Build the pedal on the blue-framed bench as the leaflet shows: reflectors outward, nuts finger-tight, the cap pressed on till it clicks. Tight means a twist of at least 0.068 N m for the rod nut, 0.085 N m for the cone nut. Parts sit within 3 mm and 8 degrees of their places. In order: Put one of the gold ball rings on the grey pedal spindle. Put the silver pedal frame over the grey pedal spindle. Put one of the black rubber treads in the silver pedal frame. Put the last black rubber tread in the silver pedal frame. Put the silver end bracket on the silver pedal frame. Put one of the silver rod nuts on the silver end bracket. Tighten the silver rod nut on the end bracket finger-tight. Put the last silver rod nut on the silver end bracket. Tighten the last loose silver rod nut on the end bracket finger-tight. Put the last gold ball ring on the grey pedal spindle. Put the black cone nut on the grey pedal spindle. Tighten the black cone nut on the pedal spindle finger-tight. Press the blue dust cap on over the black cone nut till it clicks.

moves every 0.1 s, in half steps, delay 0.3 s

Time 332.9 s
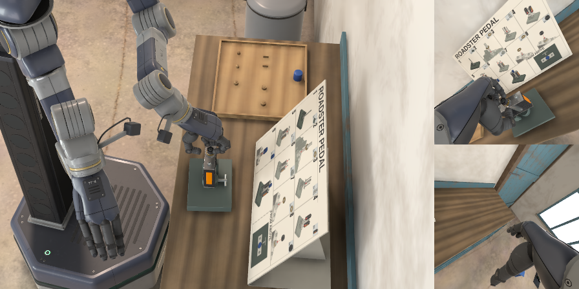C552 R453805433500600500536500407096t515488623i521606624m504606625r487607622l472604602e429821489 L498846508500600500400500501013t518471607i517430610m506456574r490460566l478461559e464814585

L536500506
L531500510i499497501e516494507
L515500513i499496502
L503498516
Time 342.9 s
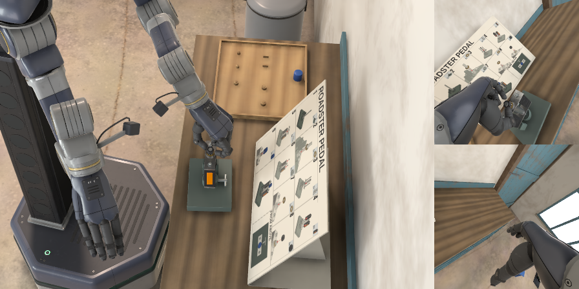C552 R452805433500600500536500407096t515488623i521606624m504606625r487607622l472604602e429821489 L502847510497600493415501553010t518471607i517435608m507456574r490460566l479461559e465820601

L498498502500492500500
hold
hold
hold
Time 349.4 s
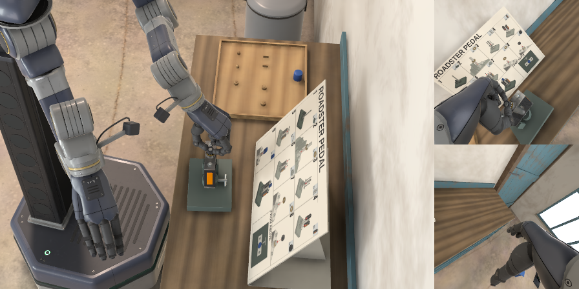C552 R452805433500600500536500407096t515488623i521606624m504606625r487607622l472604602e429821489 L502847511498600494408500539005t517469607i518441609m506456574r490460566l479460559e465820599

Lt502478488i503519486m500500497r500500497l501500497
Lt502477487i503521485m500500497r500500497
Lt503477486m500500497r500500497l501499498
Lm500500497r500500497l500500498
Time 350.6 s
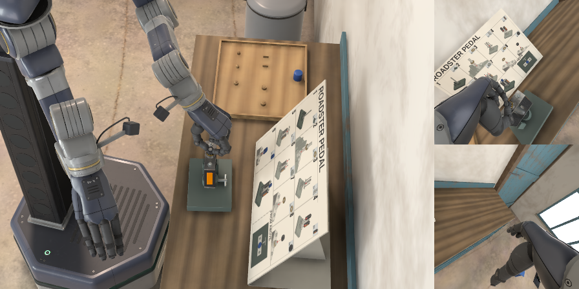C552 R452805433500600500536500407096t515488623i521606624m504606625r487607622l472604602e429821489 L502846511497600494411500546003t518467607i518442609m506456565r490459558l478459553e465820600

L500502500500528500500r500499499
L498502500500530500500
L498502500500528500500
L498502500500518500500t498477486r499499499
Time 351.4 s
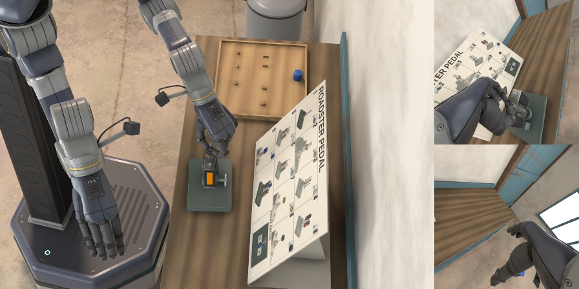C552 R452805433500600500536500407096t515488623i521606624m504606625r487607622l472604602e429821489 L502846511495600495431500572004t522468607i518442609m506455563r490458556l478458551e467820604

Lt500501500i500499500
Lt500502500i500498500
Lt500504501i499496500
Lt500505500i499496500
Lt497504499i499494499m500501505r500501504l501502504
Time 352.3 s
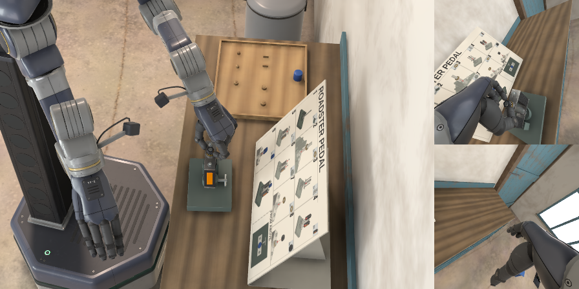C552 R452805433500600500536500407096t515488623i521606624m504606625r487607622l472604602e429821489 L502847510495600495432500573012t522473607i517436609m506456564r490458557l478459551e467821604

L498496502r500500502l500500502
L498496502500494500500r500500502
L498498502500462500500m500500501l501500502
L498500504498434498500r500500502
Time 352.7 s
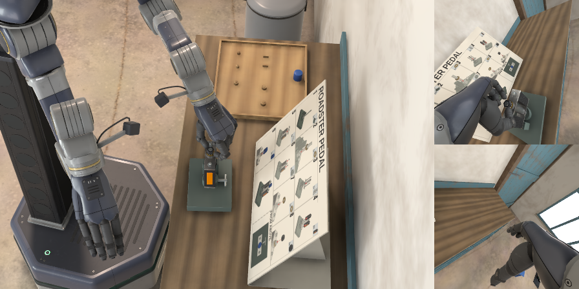C552 R452805433500600500536500407096t515488623i521606624m504606625r487607622l472604602e429821489 L502847510495600495432500573011t518471606i518435608m506457573r490460562l478461557e467821604

L496498502498450498500l501500501
L498498502
hold
hold
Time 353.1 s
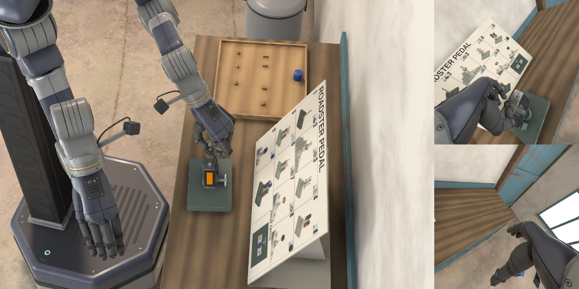C552 R452805433500600500536500407096t515488623i521606624m504606625r487607622l472604602e429821489 L502847511496600494415500552010t518471606i518435608m506457574r490460565l479461559e465821601

hold
hold
L494498502500492500500t500495500i501505499
L494500502500486500500
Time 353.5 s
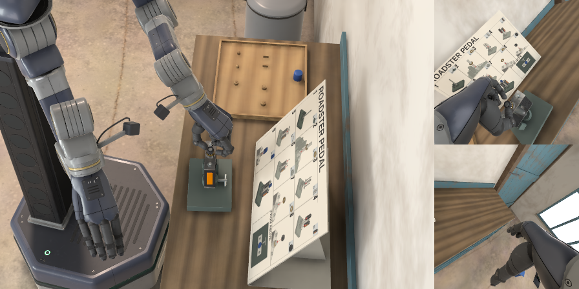C552 R452805433500600500536500407096t515488623i521606624m504606625r487607622l472604602e429821489 L502847511497600493411501545010t518471606i518435608m506457574r490460565l479461559e465820600

Li500505500
Lt500499500i500505500
Lt499503500i500505500
Lt500495497i501507496m500500499r500500499l500500499
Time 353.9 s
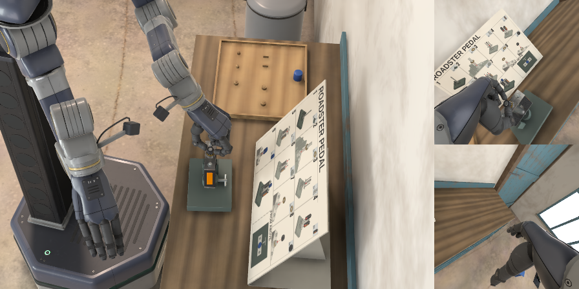C552 R452805433500600500536500407096t515488623i521606624m504606625r487607622l472604602e429821489 L501847511497600493408500540005t518468606i518439607m506457574r490460565l479461559e464820599

Lt502485492i503513491m500500497r500500497l500500497
Lt503478487i504518486
Lt503479488m500500497r500500497
Lt502478487i504521486m500500497r500500497l501499498
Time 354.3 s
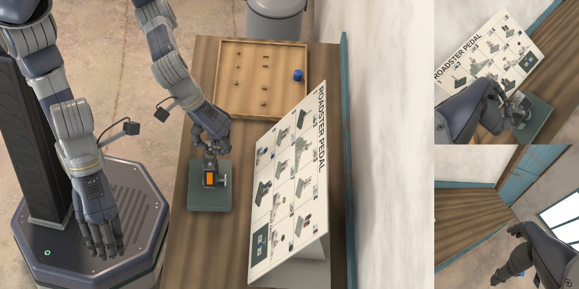C552 R452805433500600500536500407096t515488623i521606624m504606625r487607622l472604602e429821489 L502847511497600493408500540004t518468606i518442608m506457574r490460565l479461559e465820599

Li504521485m500500497l501499498
Lm500500497r500499497l501499498
Lm500500497r500499497l500500498
hold
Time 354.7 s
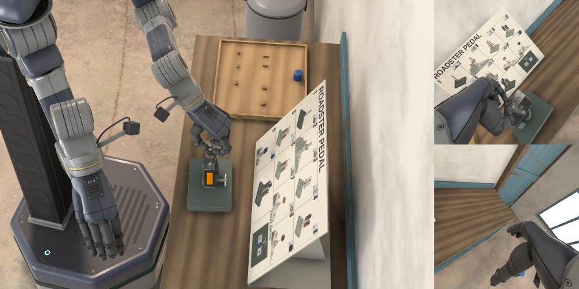C552 R452805433500600500536500407096t515488623i521606624m504606625r487607622l472604602e429821489 L501847511497600493408500540003t518467606i519441608m506457569r490460561l479460556e465820599

L498500502500510500500m500500497r500499497l500500498
L498500500500522500500e509500514
L498500500500528500500
L498500500500528500500m500499498r500499499l500499499
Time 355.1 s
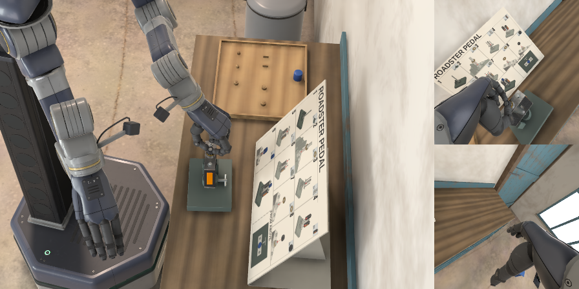C552 R452805433500600500536500407096t515488623i521606624m504606625r487607622l472604602e429821489 L501847511497600493408500540003t518466606i519441608m506456566r490459558l479460553e465820599

L498500500500528500500
L498500500500528500500
L498500498500528500500
L496500498500528500500
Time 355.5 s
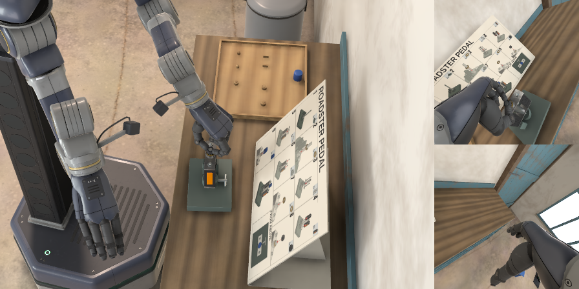C552 R452805433500600500536500407096t515488623i521606624m504606625r487607622l472604602e429821489 L502847511496600494417500556003t520467606i518441608m506456564r490458556l478459552e466820602

hold
L496502500498506500500
hold
hold
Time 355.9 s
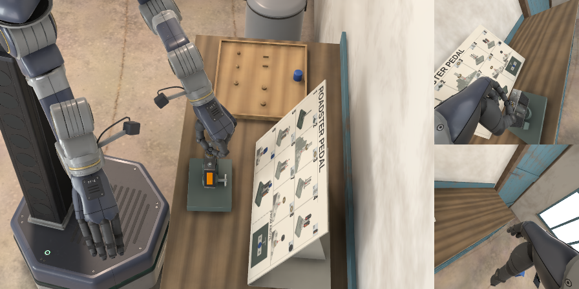C552 R452805433500600500536500407096t515488623i521606624m504606625r487607622l472604602e429821489 L502846511495600495430500571004t522467607i518441609m506455563r490458556l478459551e467820604

Lt499483490i504518488
Lt499494497i501507497
Lt500501500i500499500
Lt500502500i500498500
L496500500t500504500i499496500
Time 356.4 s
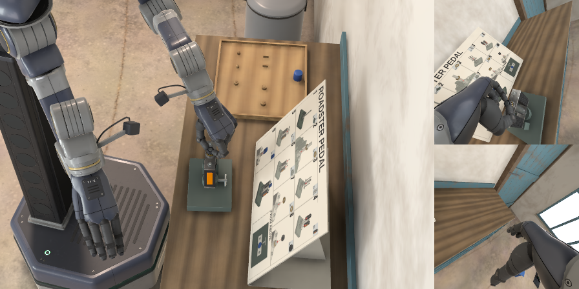C552 R452805433500600500536500407096t515488623i521606624m504606625r487607622l472604602e429821489 L502846511495600495431500573004t522467607i518441609m506455563r490458556l478459551e467821605

Lt500505502i499496500
Lt498502500i499496499m500501505r500500503l500501501
Lt497500499i500498499m500502507r500501504l501502505
Lt497499499m500502507r500502507l500501504
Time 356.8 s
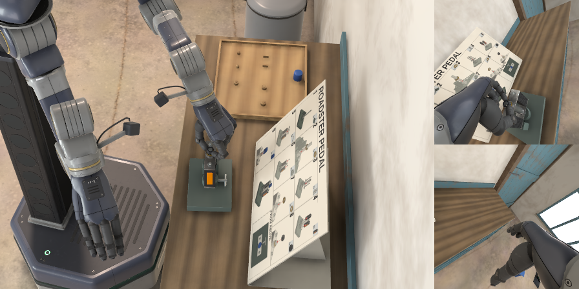C552 R452805433500600500536500407096t515488623i521606624m504606625r487607622l472604602e429821489 L501847510494600495432500573007t522469607i518438609m506455563r490458556l478459551e467821605

Lm500500506r500500504l500501503
Lt498500500m500499505r500500504l500500502
Lt499500500r500500502
L498498502500494500500r500500502l501500502
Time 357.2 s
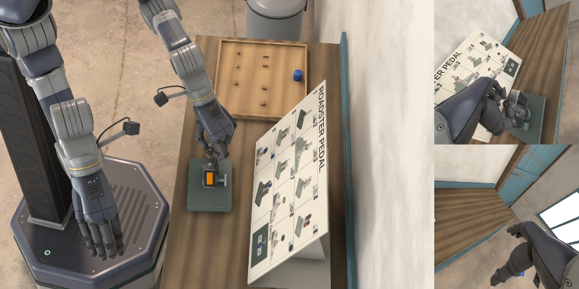C552 R452805433500600500536500407096t515488623i521606624m504606625r487607622l472604602e429821489 L501847510495600495432500573010t519471606i517435608m506458569r490459560l478460555e467821605

L498498504500462500500r500500502
L498498504500434498500l500500502
L496498502500450498500r500501501
hold
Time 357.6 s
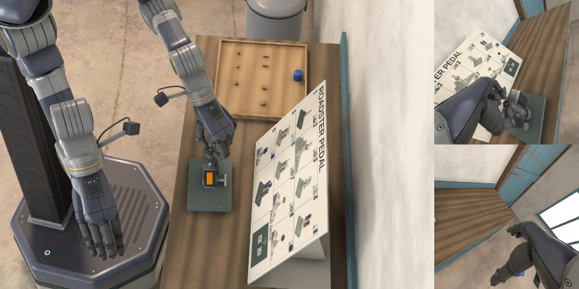C552 R452805433500600500536500407096t515488623i521606624m504606625r487607622l472604602e429821489 L502847510495600495428500569010t518471607i518435608m506457574r490459564l479460558e466821603

hold
hold
hold
hold
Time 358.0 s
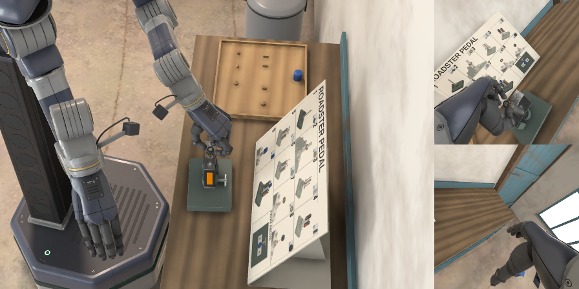C552 R452805433500600500536500407096t515488623i521606624m504606625r487607622l472604602e429821489 L501847510497600493411500546010t518471607i518435608m506457574r490460566l478460559e465820600

L498498502500490500500t500495500i501505500
L500500504500484500500
L500500502500488500500i501505500
Lt500503500i500505500
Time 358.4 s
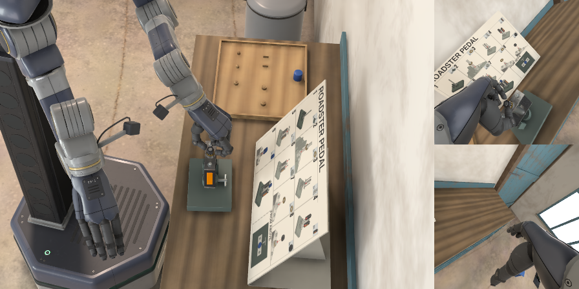C552 R452805433500600500536500407096t515488623i521606624m504606625r487607622l472604602e429821489 L501847511497600494411500546010t518471607i518435608m506457574r490460566l478460559e465820600

Li500505500
Lt500498498i500503498
Lt501488494i502510493m500500498r500500498l501500498
L496498504t502480490i504516488m500500497r500500497
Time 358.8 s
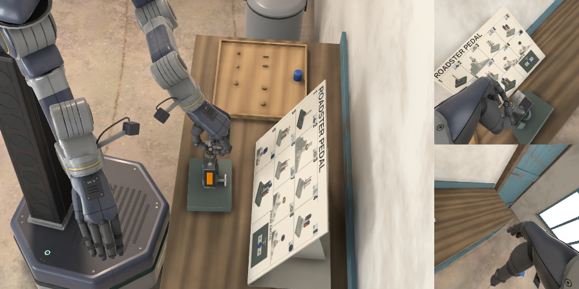C552 R452805433500600500536500407096t515488623i521606624m504606625r487607622l472604602e429821489 L502847511498600493408500538005t518469607i518441608m506457574r490460566l478460559e465820599

Lt502479488i504519486m500500497l501500497
Lt503478487i505521485m500500497r500500497
Li505522485m500500497r500500497l500500498
Lm500500497r500500497l500500498
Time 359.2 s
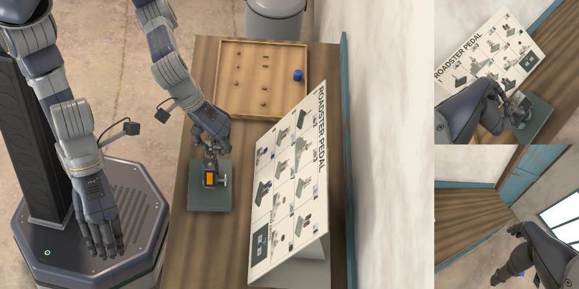C552 R452805433500600500536500407096t515488623i521606624m504606625r487607622l472604602e429821489 L502847511498600494408500538003t518468606i518442608m506457572r490460564l479460557e465820599

Lm500500497r500500497l500499498
L498500502500502500500
L498500502500512500500m500500497r500499497l500499498
L498500502500522500500
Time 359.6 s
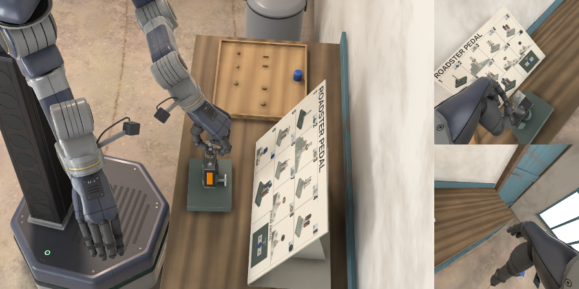C552 R452805433500600500536500407096t515488623i521606624m504606625r487607622l472604602e429821489 L502847511498600494408500538003t518467607i518442608m506456569r490460561l479460555e465820599

L498500502500526500500t502478486i505522484m500500497l500499498
L498500502500526500500m500499498r499499499
L498500500500528500500
L498500500500528500500
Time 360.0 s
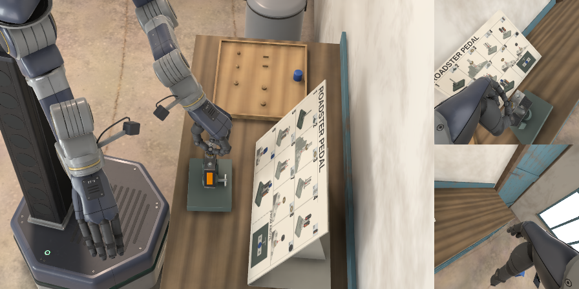C552 R452805433500600500536500407096t515488623i521606624m504606625r487607622l472604602e429821489 L502847511497600494412500547003t519467607i518442609m507456565r491459558l479459552e465820600

L498500500498528500500m500499499r500499499
L496500500498526500500e511498513
L496502500500518500500
hold
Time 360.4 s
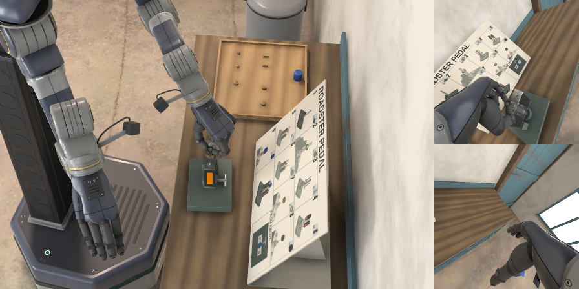C552 R452805433500600500536500407096t515488623i521606624m504606625r487607622l472604602e429821489 L502846511496600495423500563004t521467607i518442609m506455563r490458557l478458551e466821603

hold
Lt498483490i504518488r500499500
Lt498494497i501507497r500499500
Lt500501500i500499500r500501500
